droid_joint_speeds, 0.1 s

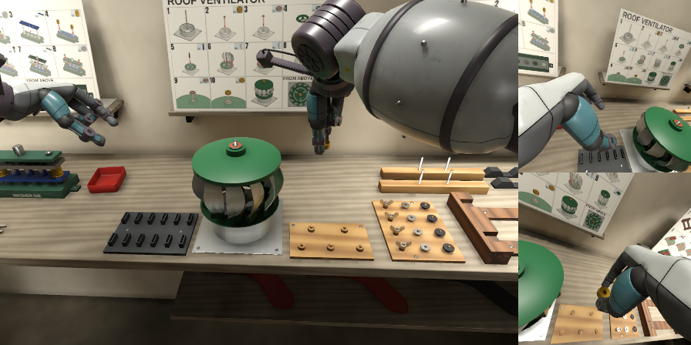R joints 147 43 -96 104 -104 76 -117, 800 -122 251, 0 1 -100, 100 1 0, 12, tips 21 35 153, 23 80 155, 9 55 79. L joints 131 89 -78 131 74 -53 92, 651 318 268, 33 -63 -70, -90 -45 -2, 40, tips 21 -17 154, 21 -99 155, 9 -54 93. Torso joints 309. Base. Camera 196 -264 574, 75 36 -55, 41 -91 -3

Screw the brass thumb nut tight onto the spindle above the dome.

[0.03, -0.34, 0.09, 0.08, 0.01, 0.19, 0.39, 1.00, 0.000, 0.000, 0.000, 0.000, 0.000, 0.000, 0.000, 0.000, 0.000, 0.00, 0.00, 0.00, 0.00, 0.00, 0.00, 0.00, 0.66, 0.000, 0.000, 0.000, 0.000, 0.000, 0.000, 0.000, 0.000, 0.000, 0.000, 0.000, 0.000, 0.00]
